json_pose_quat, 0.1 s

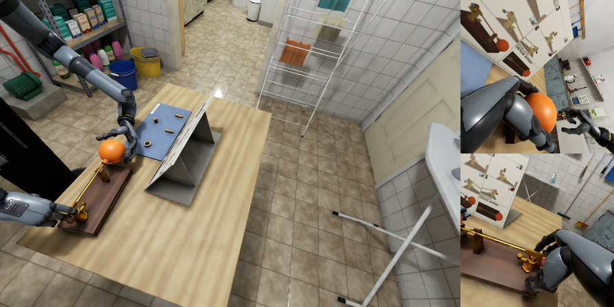R 502 -2 891, -9 25 -96, 95 30 -1, 32, tips 17 13 124, 27 79 125, 6 44 75, -13 40 67. L 414 235 897, 21 -97 8, -91 -16 39, 96, tips 17 13 122, 29 -103 125, 6 -107 124, -18 -107 121. Base. Camera 978 66 1510, -27 56 -78, 81 57 13
{"right": {"position": [0.502, -0.002, 0.891], "rotation": [0.111, -0.585, -0.800, -0.074], "gripper": 0.032, "thumb": [0.017, 0.013, 0.124], "index": [0.027, 0.079, 0.125], "middle": [0.006, 0.044, 0.075], "ring": [-0.013, 0.040, 0.067]}, "left": {"position": [0.414, 0.235, 0.897], "rotation": [0.567, 0.602, -0.311, 0.469], "gripper": 0.096, "thumb": [0.017, 0.013, 0.122], "index": [0.029, -0.103, 0.125], "middle": [0.006, -0.107, 0.124], "ring": [-0.018, -0.107, 0.121]}, "base": [0.000, 0.000, 0.000]}

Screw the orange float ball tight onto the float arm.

{"right": {"index": [0.026, 0.079, 0.124], "middle": [0.006, 0.044, 0.074], "ring": [-0.013, 0.041, 0.066]}, "left": {"position": [0.414, 0.240, 0.895], "rotation": [0.647, 0.652, -0.127, 0.375], "thumb": [0.017, 0.013, 0.121], "index": [0.029, -0.107, 0.123]}}
